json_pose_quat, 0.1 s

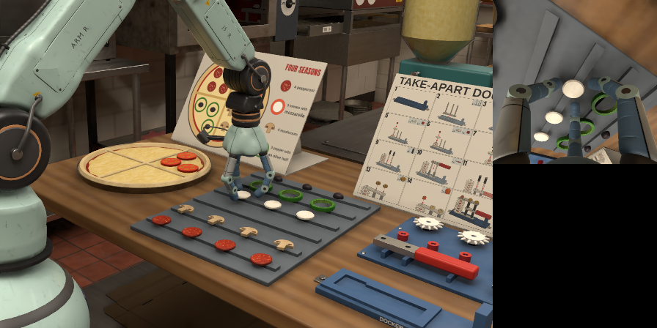R 490 -33 31, 1 0 -100, 100 7 1, 46, tips 0 -31 146, 27 16 146, -26 15 146. Base. Camera -391 -812 500, 71 62 -33, 67 -74 3
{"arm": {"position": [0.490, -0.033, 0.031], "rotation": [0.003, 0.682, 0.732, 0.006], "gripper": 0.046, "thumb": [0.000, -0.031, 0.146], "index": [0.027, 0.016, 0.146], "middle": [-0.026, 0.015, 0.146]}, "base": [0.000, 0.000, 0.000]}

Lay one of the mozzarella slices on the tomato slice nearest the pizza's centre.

{"arm": {"position": [0.490, -0.033, 0.025], "gripper": 0.027, "thumb": [0.000, -0.021, 0.147], "index": [0.018, 0.010, 0.147], "middle": [-0.017, 0.010, 0.147]}}
